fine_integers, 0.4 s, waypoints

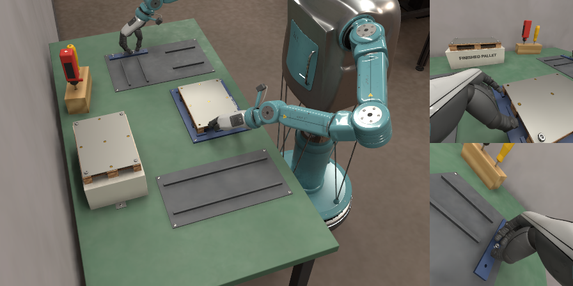R 667 -430 25, 0 0 -100, 100 0 0, 17, tips 15 32 125, 24 63 126, 6 64 125. L 488 151 55, 0 -67 -74, -100 0 0, 44, tips 15 -7 125, 15 -87 126, 7 -44 74. Base. Camera 864 1145 1016, -24 -67 -70, -94 33 0
66728,-43008,2545,22176,22251,-56,1671,1483,3198,12466,2360,6323,12555,608,6415,12503,48800,15084,5457,17925,-17930,6908,4352,1505,-695,12471,1517,-8724,12552,655,-4372,7430,0,0,0

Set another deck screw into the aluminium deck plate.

66774,-42995,2338,22155,22287,-78,225,1482,3980,12476,2366,5376,12568,607,5792,12607,48789,15084,5468,17924,-17931,6910,4344,1495,-666,12469,1521,-8746,12552,656,-4373,7392,5,-21,1
